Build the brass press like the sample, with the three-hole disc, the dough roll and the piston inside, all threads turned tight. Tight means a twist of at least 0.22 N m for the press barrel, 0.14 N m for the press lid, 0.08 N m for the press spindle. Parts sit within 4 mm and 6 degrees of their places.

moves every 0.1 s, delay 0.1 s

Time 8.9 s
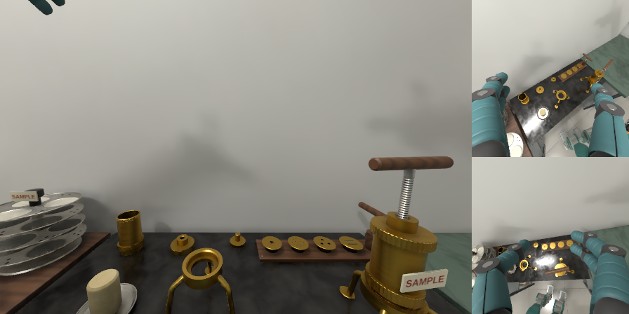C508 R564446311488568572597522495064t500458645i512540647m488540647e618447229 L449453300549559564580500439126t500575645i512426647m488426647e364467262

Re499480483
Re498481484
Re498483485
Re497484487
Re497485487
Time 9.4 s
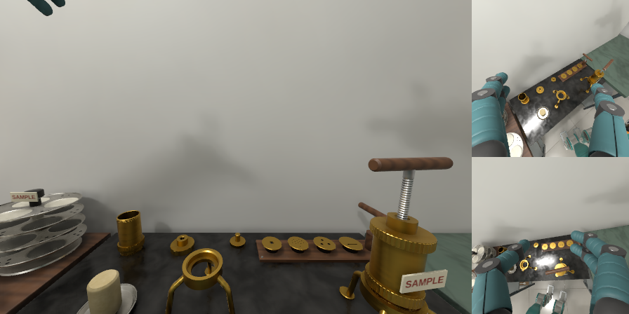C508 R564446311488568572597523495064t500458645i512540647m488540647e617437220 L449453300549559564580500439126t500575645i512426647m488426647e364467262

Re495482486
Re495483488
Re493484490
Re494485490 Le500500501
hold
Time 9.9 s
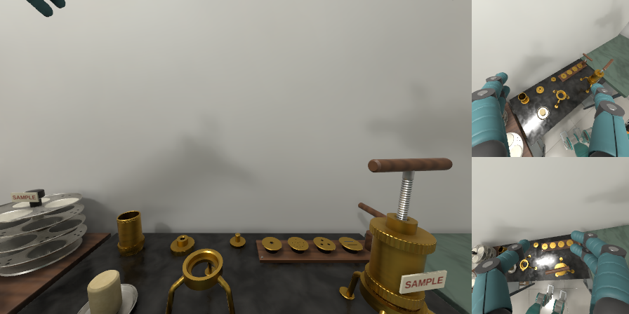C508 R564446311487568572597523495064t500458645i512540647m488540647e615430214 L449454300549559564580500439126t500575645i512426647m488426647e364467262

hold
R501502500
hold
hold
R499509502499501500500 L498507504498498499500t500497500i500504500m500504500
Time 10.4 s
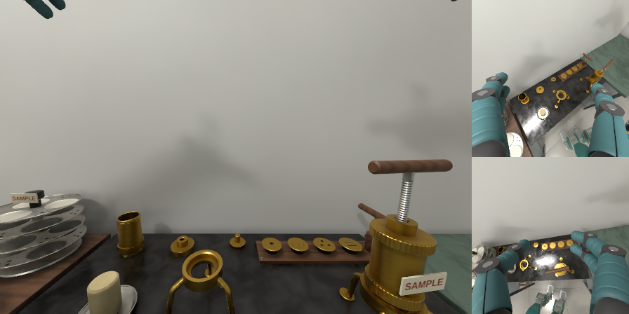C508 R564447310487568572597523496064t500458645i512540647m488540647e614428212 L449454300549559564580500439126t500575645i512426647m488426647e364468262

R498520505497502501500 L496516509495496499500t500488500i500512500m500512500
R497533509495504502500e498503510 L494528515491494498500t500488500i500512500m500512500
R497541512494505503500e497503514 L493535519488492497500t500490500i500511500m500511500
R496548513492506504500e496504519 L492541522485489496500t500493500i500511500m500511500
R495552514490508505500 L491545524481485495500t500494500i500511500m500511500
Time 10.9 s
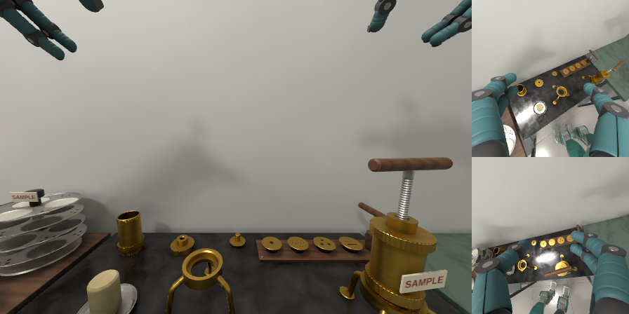C508 R563462315489573567596526487064t500458645i512540647m488540647e613428216 L446467307545567559585488449103t500561646i512441647m488441647e364474263

R495553514488510506500 L491547525477481495500t500495500i500511500m500511500
R495552514487511506500 L491545524476478495500t500494500i500511500m500511500
R496544512488511505500 L493538520479479497500t500493500i500509500m500509500
R497534509490509503500 L495529515483482499500t500491500i500504500m500504500e502472496
R497528507491508503500 L496524512485484499500t500491500i500503500m500503500e503461495
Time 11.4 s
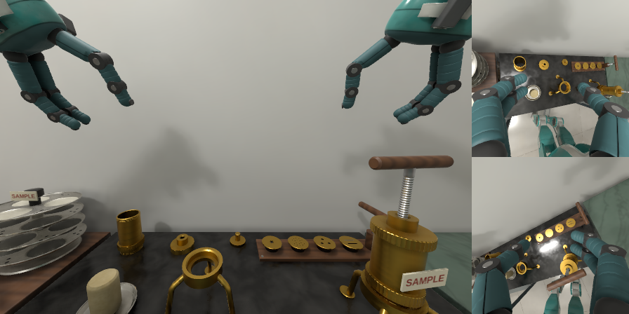C508 R560488322492585551588530464064t500458645i512540647m488540647e609432231 L442490319532585543595468491078t500552646i512457647m488457647e363474262

R498527507491508503500 L496523512486484499500t500498500i500501500m500501500e505467500
R498528507491509502500 L495524513487484500500t500497499i500507499m500507499e507494514
R497526508491509502500e493504511 L496523514488484501500t500500499i500501500m500501500e509518524
R497529508491509502500e487510521 L497526514488483501500t500496500
R497528510491509502500e486512522 L496526514488482502500
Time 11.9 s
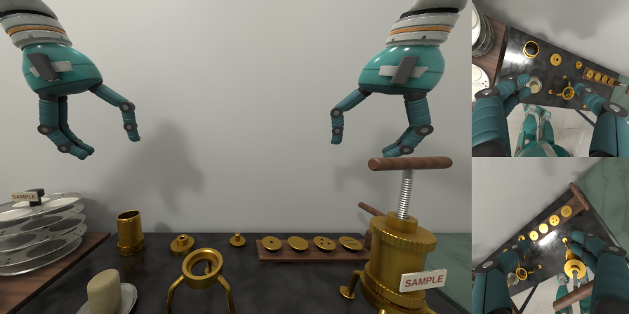C508 R559503325494593537580527446064t500458645i512540647m488540647e603437242 L439504326521593528591470528068t500546645i512460647m488460647e366466266

R496540511488512502500e474509529 L494535517485479503500t500497500e516523527
R495551513485515501500e462508535 L493545522484475505500
R494553516486516500500e458514536 L492548525486475506500
R495554516488515500500e462528534 L492548523489478505500
R495554514489512500500e468539530 L494543519492484504500
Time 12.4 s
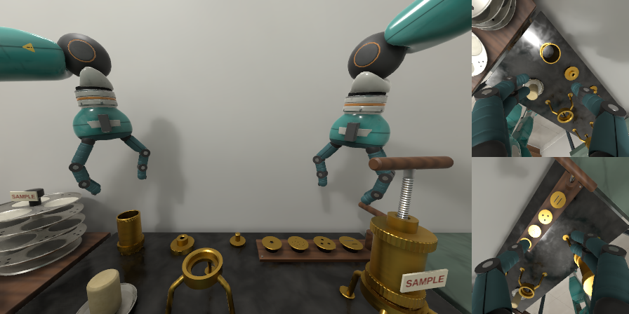C508 R557528332498599514562512423064t500458645i512540647m488540647e588443258 L434526336506599508571490569066t500542645i512459647m488459647e376480281

R494553513491510499500e470546526 L496536515494488504500
R495550511493508499500e474547520 L497528509496492503500
R496539511496506499500 L498516505499495502500
R498528507497504499500 L499508501500498501500
R498521503498503499500
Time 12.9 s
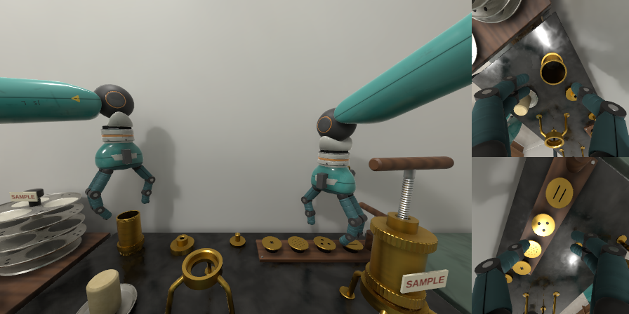C508 R555554338501600500549499413064t500458645i512540647m488540647e572466271 L432541341500600500558500581066t500542645i512459647m488459647e382489286

R500509502 L500500500
R500503501
hold
hold
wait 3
R503501507
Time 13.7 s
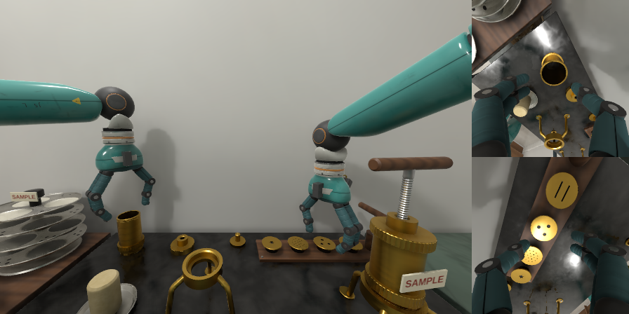C508 R554558339502600499547498412064t500458645i512540647m488540647e568472272 L432542341500600500558500581066t500542645i512459647m488459647e382490286

R506502513
R505508511
R503512506501500500500
R501513502
R500511501t500504500i500496500m500496500
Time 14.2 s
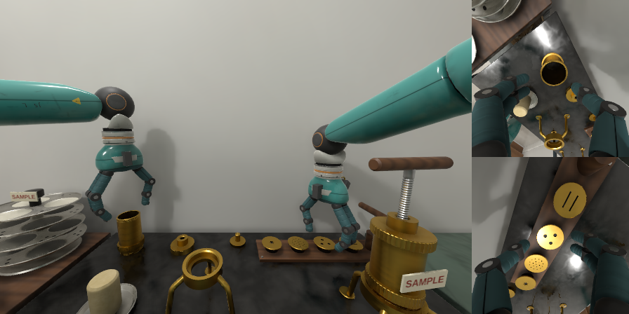C508 R557561343502600499547498412064t500458645i512540647m488540647e563480273 L432542341500600500558500581066t500542645i512459647m488459647e382490286

R500507500t500505500i500495500m500495500
R500504500t500505500i500495500m500495500
Rt500505500i500495500m500495500
Rt500505500i500495500m500495500
Rt500505500i500495500m500495500
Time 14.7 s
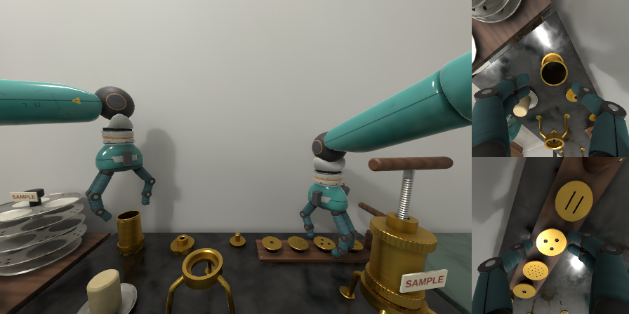C508 R557564343502600499547499412055t500463646i512535647m488535647e562483273 L432542341500600500558500581066t500542645i512459647m488459647e382490286

Rt500505500i500495500m500495500
Rt500505500i500495500m500495500
Rt500501500i500495500m500495500
Rt500503499i500498499m500498499
Rt500505499i500497499m500497499
Ri500498499m500498499
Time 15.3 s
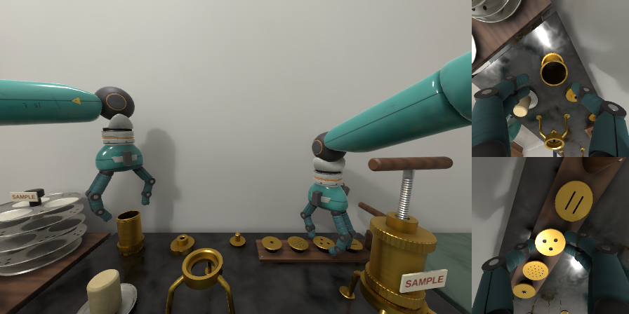C508 R557564343502600500547499412043t500468646i512529647m488529647e562483273 L432542341500600500558500581066t500542645i512459647m488459647e382490286

Rt500506499i500497500
Rm500497500
hold
R500498500 L500500501
R500490500500499500500 L498503506500500501500
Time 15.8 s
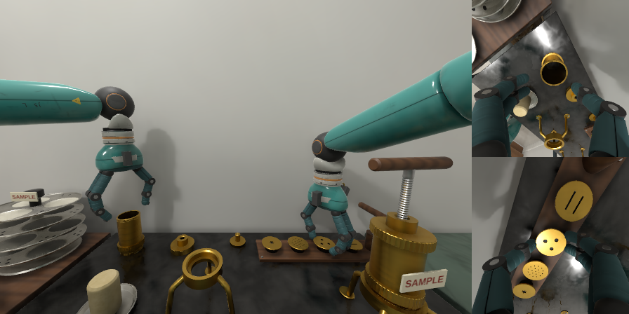C508 R557564343502600500547499412043t500470646i512530647m488530647e562483273 L432542341500600500558500581066t500542645i512459647m488459647e382490286

R497479499500498500500 L496507510
R488472494500495500500 L497511508
R477470487500492501500e510460498 L498514504500500501500
R469474482500489501500 L499515501
R464480479499487500500 L500515500t500496500i500504500m500504500
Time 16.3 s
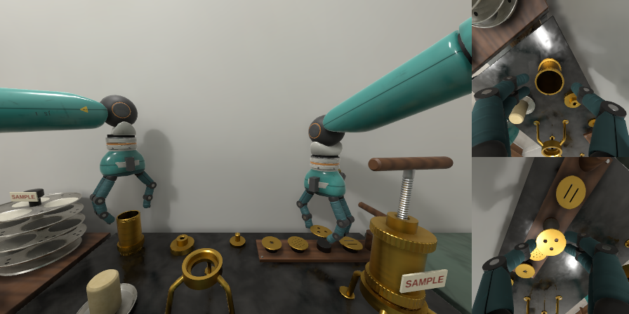C508 R551553340501600500554499416043t500470646i512530647m488530647e567470272 L430546345499600500558501581066t500542645i512459647m488459647e384492287

R461487478499484500500 L500514500t500495500i500505500m500505500
R460489478500482501500 L500510501t500495500m500505500
R459491477499480501500 L500506500t500495500i500505500m500505500
R460493477499479501500e487486500 L500503500t500495500i500505500m500505500
R459495477500479501500 Lt500495500i500505500m500505500
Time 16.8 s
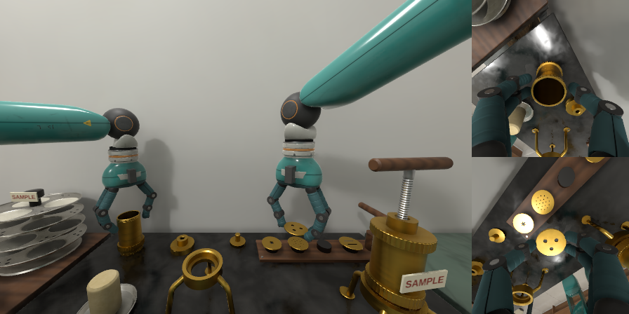C508 R530545329501600500577499436043t500470646i512530647m488530647e565458271 L430552345498600500558501581055t500537645i512464647m488464647e385494287

R459496477500479501500 L500500500t500495500i500506500m500506500
R459497477499479501500 Lt500495500i500506500m500506500
R459498477499481501500 L500500500t500495500i500506500m500501500
R459499477500484500500 Lt500495499i500504499m500504499
R459499478500486500500 Lt500486496i500511497m500512497
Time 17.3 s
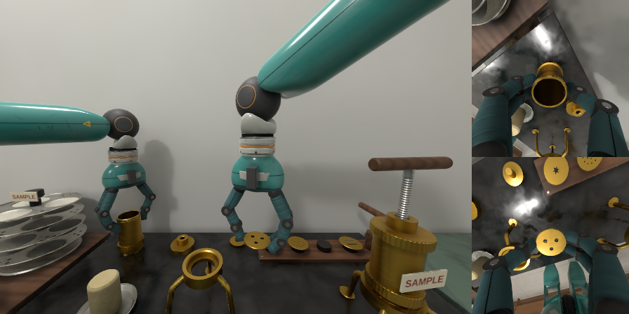C508 R507543316500600499595500470043t500470646i512530647m488530647e556453271 L430553345498600500558501581044t500531646i512470647m488469647e385494287

R461500479500488501500e475497499 Lt500477492i500518494m500519494
R463502479500490501500 Lt500475491i500520494m500520494
R473503485500494500500 Lt500475491i500520494m500521494
R482504490500496500500
R492502496
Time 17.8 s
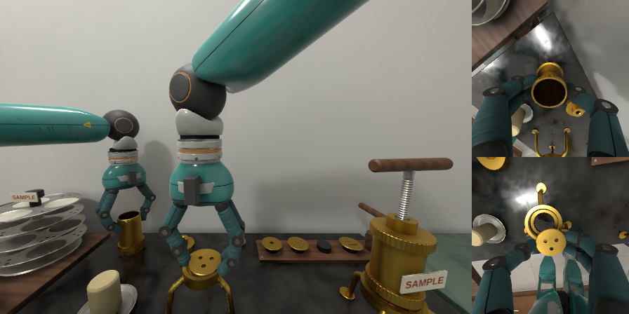C508 R487544305500600500600500491043t500470646i512530647m488530647e543453271 L430553345498600500558501581041t500529645i512471646m488471646e385495287

hold
hold
hold
hold
R501501505
R501502511
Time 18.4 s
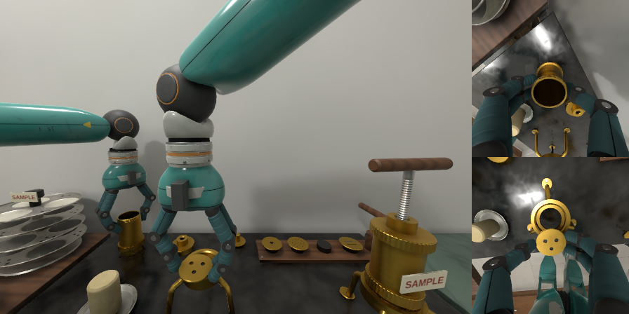C508 R485545304500600500600500492043t500470646i512530647m488530647e542453271 L430553345498600500558501581041t500529645i512471646m488471646e385495287

R501502514
R501502514
R501504511
R501505508t500503499m500497499
R501504504t500501500i500499500m500499500
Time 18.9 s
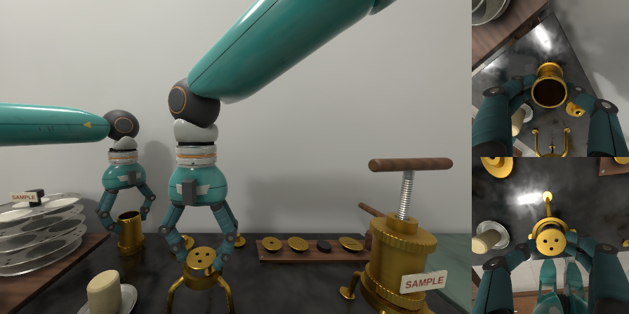C508 R486547311500600500600500492043t500470646i512530647m488530647e541458272 L430553345498600500558501581041t500529645i512471646m488471646e385495287

Rt500499500i500501500m500501500
R500501500t500498500i500502500m500503500
Rt500497500i500504500m500504500
Rt500496500i500505500m500505500
Rt500494500i500506500m500506500
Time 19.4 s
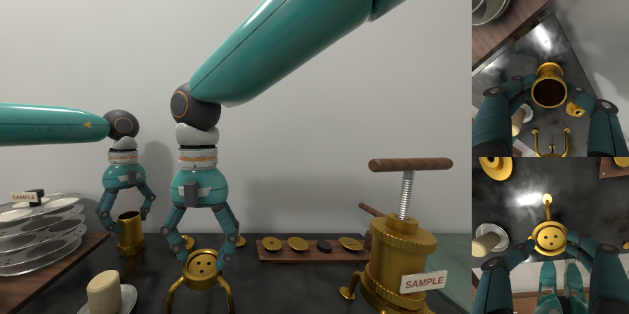C508 R486547312500600500600500492048t500467646i512533647m488533647e540459272 L430553345498600500558501581041t500529645i512471646m488471646e385495287

hold
hold
Rm500501500
hold
R500498500t500504500i500495500m500496500 L500498500
R501491500501500500500t500512500i500488500m500488500 L500489499500498500500
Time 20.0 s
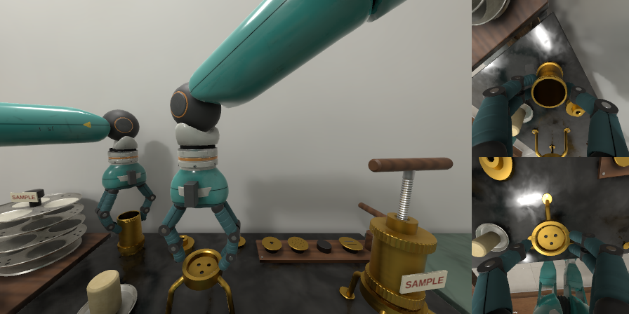C508 R486547312500600500600500492058t500462646i512537647m488537647e540459272 L430553345498600500558501581041t500529645i512471646m488471646e385495287

R505483501502500500500t500502500i500499500m500499500 L503479498500494500500
R514474503505500500500t500505499i500496499m500496499e514474495 L512468495500486500500
R524469505507499500500t500504500i500495500m500495500e522467493 L523463489500478500500
R533465507510499500500t500505500i500494500m500494500 L534465483500468500500
R538465507512499500500t500504500i500495500m500495500 L541473479500460500500e514491513
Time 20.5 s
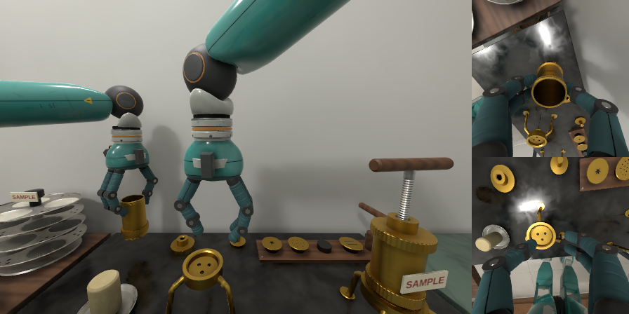C508 R494535314500600509600501493040t500471645i512528647m488529647e547448270 L437539342499600500535500594041t500529645i512471646m488471646e386491289

R541464508515498499500t500504499i500497499 L542479479500454499500e516492514
R541466509517498499500t500501500i500499500m500499500 L541483479500451499500e520499514
R540468508518498499500m500499500 L541488479499450499500e524505515
R540467508519498499500 L540488480499450500500e527505514
R531476506515499500500 L532492483499462500500e522501511
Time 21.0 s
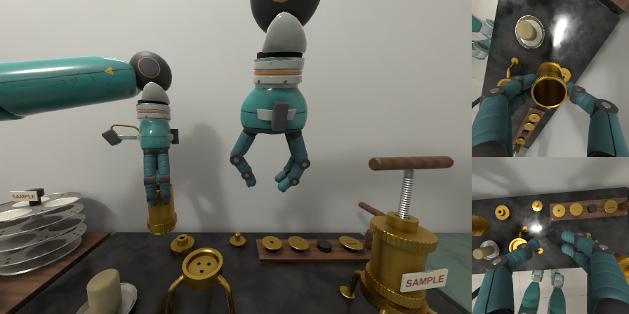C508 R513517318500593536600501497034t500474645i512525647m488526647e565427259 L458530332500600501459499591041t500529645i512471646m488471646e396489296

R521483504510499500500 L523494489500476500500e514493508
R515490503506499499500 L517497492500483500500e509490506
R510492501505498499500e529516500 L515497492500485500500e508489506
R512490502506499500500e548539506 L516496492500486499500e508489505
R518490504506501500500e544538503 L517497492499486500500e509490506
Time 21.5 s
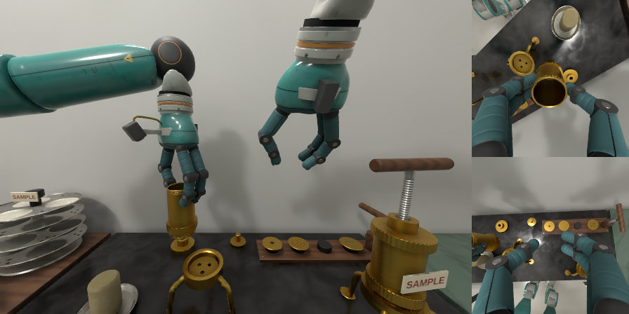C508 R525508320499585553600501500034t500474645i512525647m488525647e578423251 L472528325499600500419499559041t500529645i512471646m488471646e404486301

R526480507509500500500e534516489 L524494489500484500500e515486508
R534474507511499499500 L530496484500481500500e522483510
R537473507510499499500 L529498484500483499500e521487508
R534477507508499500500 L522500489499489499500e516495505
R525485506505499500500 L511501495499494500500
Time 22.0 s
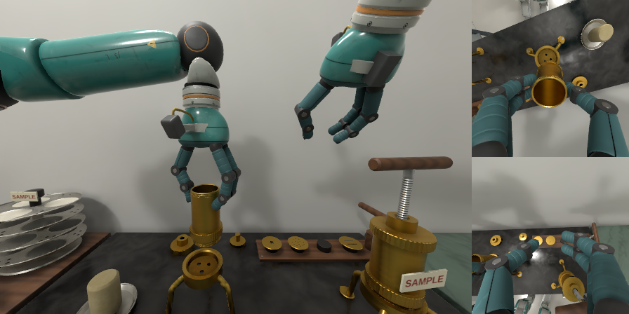C508 R541496324499574567600500501034t500474645i512525647m488525647e597432244 L486526318500600500405500533041t500529645i512471646m488471646e413480305

R517492505503500500500e514506490
R509496502502500500500e509506495
Re503502498
hold
hold
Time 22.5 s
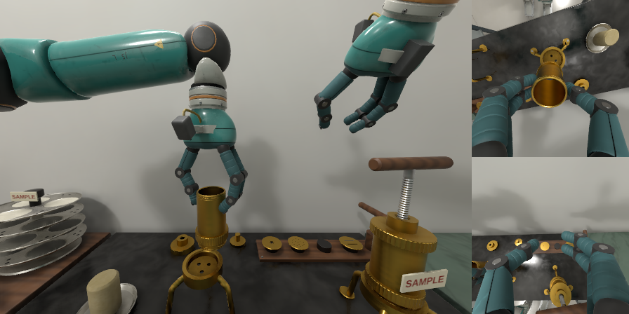C508 R548492326499571570600500501034t500474645i512525647m488525647e604433239 L487527317500600499404500529041t500529645i512471646m488471646e415480306

L500499500
hold
R500500500
L500499498
L498501497501500500500
L497502496
L497501496
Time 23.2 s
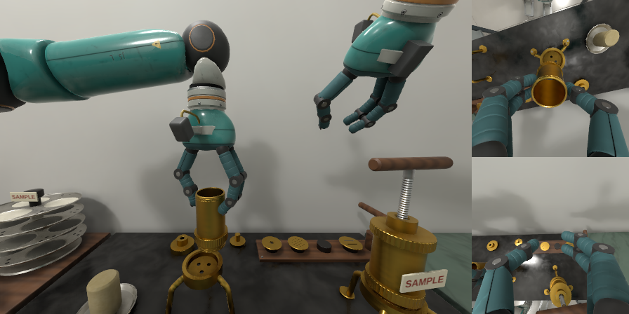C508 R548492326499571570600500501034t500474645i512525647m488525647e604433239 L487527317500600500404500529041t500529645i512471646m488471646e415480305

L498501496500500499500
L498501496
L497502496
L498501496
L498501496501500500500
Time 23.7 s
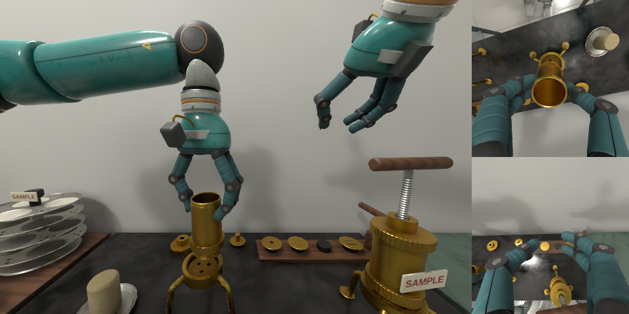C508 R548492326499571570600500501034t500474645i512525647m488525647e604433239 L486529314501600500404501529041t500529645i512471646m488471646e413481305

L498502496
L497502496
L497501496
L498501496500500499500
L498502497
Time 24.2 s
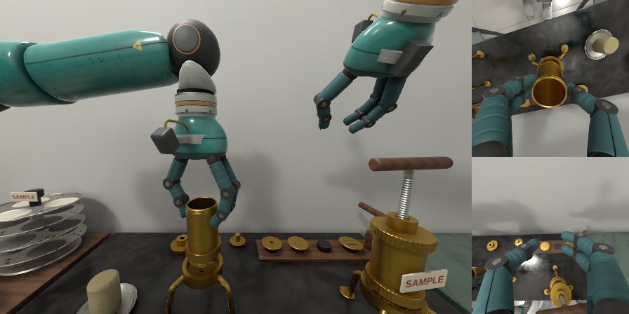C508 R548492326499571570600500501034t500474645i512525647m488525647e604433239 L484530312501600501404500529041t500529645i512471646m488471646e411481304

L498503498
L499503499
L500503499
L501503500
L501503500
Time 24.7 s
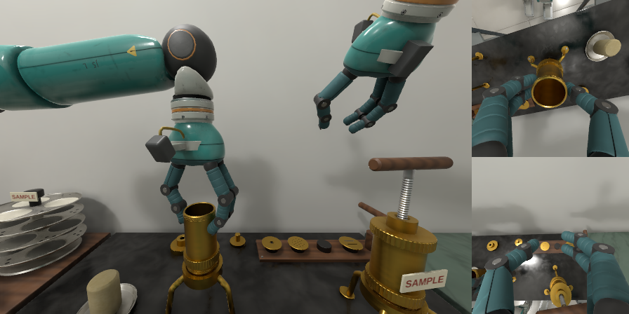C508 R548492326499571570600500501034t500474645i512525647m488525647e604433239 L484532311501600501404501529041t500529645i512471646m488471646e410482304

L500503500
hold
L500499499
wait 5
L499499498500516500500
L499499497501533500500
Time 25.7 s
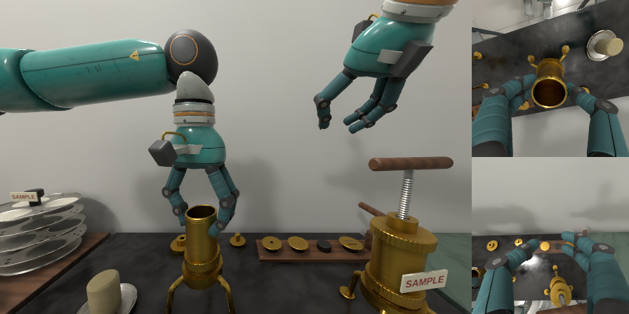C508 R548492326499571570600500501034t500474645i512525647m488525647e604433239 L484534312501600501404501529041t500529645i512471646m488471646e410483304

L499500497501546501500
L499500498501554501500
L499500498501559501500
L499500497501559501500
L499500497501560502500
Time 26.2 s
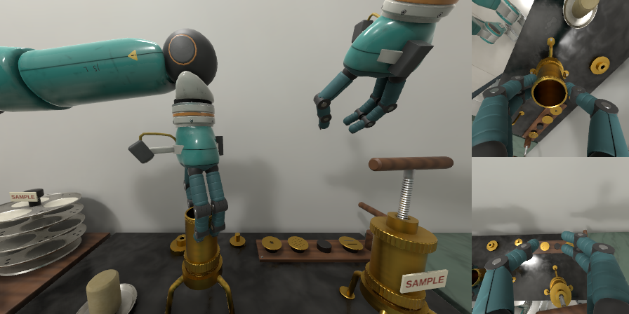C508 R548492326499571570600500501034t500474645i512525647m488525647e604433239 L484534312502600502458499591041t500529645i512472646m488471646e410483304

L499500497501560502500t500474491m500519495
L499500498501559501500
L499500498501559501500
L499500497501560501500
L499500497501560501500e500495500
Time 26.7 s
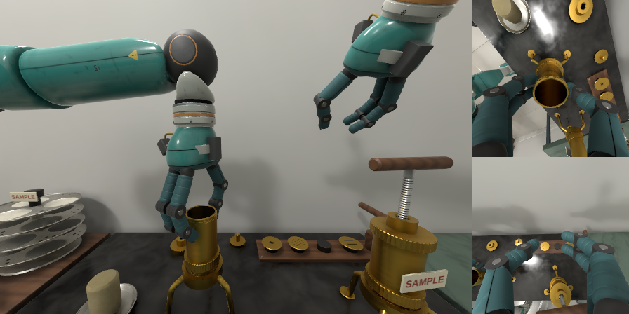C508 R548492326499571570600500501034t500474645i512525647m488525647e604433239 L484534312502600502562497579041t500531645i512473646m488472646e410482304

L499500497501560501500
L499500497501560501500
L499500497501559501500
L499500496501559501500
L499500496501560501500
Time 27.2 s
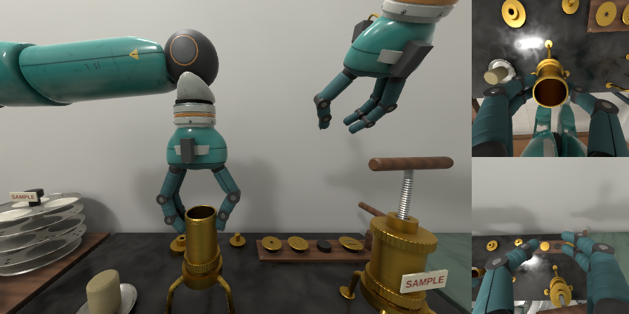C508 R548492326499571570600500501034t500474645i512525647m488525647e604433239 L484534312501600502600499492041t500530645i512472646m488472646e410481304

L499500496501559501500
L498500496500560501500
L498500496500559502500
L498500497501559502500e499496500
L498500497501559501500
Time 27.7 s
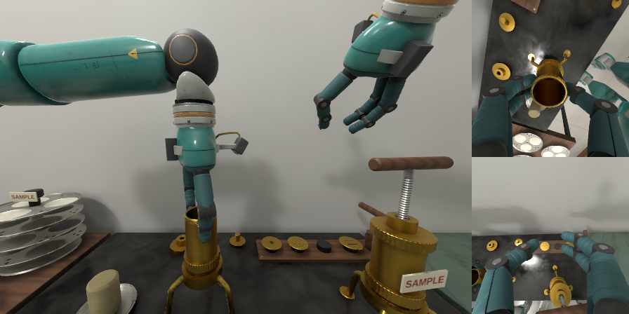C508 R548492326499571570600500501034t500474645i512525647m488525647e603433239 L485534311501600502528501404041t500529645i512470647m488470647e410480304

L497500498501559501500
L498501498501559501500t500482494i500517496m500517496
L498501498501555501500t500494499i500506499m500506499
L498501498500543501500t500501500i500499500m500499500
L499501498499510501500t500503500i500499500m500499500
